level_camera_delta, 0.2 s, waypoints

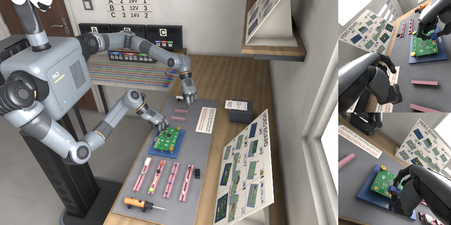R -95 792 880, 10 99 -3, 90 -10 -42, 7, tips 17 29 107, 25 60 108, 6 45 63, -14 43 56. L 51 741 1024, 0 100 0, -32 0 95, 16, tips 17 -23 108, 26 -69 109, 6 -44 75, -13 -40 66. Base. Camera 1653, -4 61 79, 100 6 0

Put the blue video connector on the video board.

R507508519501500500493t501504498i499495498m500500500r500500500 L500500500500500500499t500499500i500500500m500500499r500500500 B500500500
